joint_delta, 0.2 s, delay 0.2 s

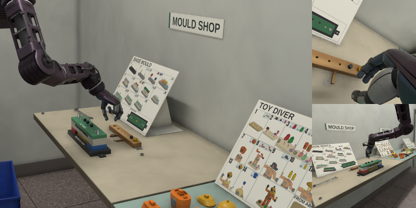R joints -15 40 -15 110 -3 -69 74, 358 -317 108, 1 0 -100, 76 -65 1, 21, tips 13 23 104, 20 56 106, 6 56 105, -8 34 55, -18 33 50. Torso joints 853. Base. Camera -592 -1534 594, 67 69 -27, 72 -69 4

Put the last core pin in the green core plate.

R656449476257520584460501t500500500i500501500m500500500r500500501l500500499 B500500500
